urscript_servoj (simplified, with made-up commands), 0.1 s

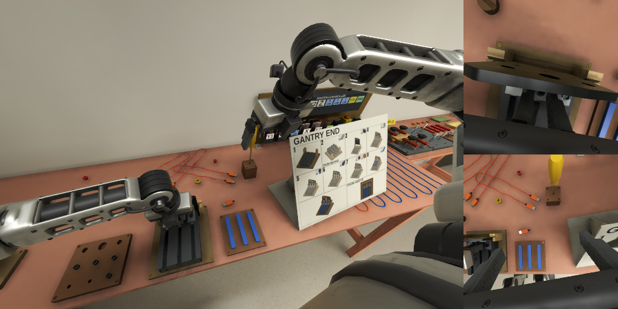R joints 115 70 -95 131 -91 87 -118, 386 -251 311, 37 0 -93, 0 -100 0, 110. L joints 73 21 -97 103 -121 79 -103, 411 20 74, 21 -4 -98, -18 -98 0, 18. Torso joints 477. Base. Camera 118 -35 540, 70 -31 -64, -41 -91 0
right: servoj([1.9989, 1.2190, -1.6581, 2.2935, -1.5846, 1.5254, -2.0636])
right: rq_move(0)
left: servoj([1.2790, 0.3595, -1.6881, 1.8014, -2.1031, 1.3730, -1.8048])
left: rq_move(213)
set_torso([0.477])
set_base([0.000, 0.000, 0.0000])

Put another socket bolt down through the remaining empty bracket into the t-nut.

left: servoj([1.2841, 0.3606, -1.6845, 1.8060, -2.0973, 1.3781, -1.8040])
left: rq_move(197)
set_base([0.000, 0.000, 0.0005])
